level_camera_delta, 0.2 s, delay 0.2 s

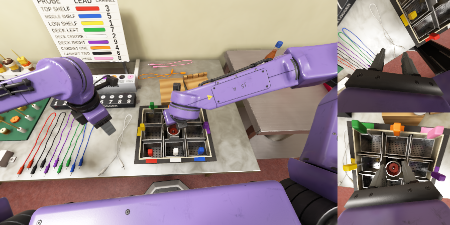R 24 481 268, -9 95 29, 96 0 30, 44. L -208 405 210, 0 100 0, 70 -1 -72, 46. Base. Head -6 57. Camera 622, 0 84 54, 100 0 0

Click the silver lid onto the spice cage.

R527474599482500494500 L500500500 B500500500 E500500
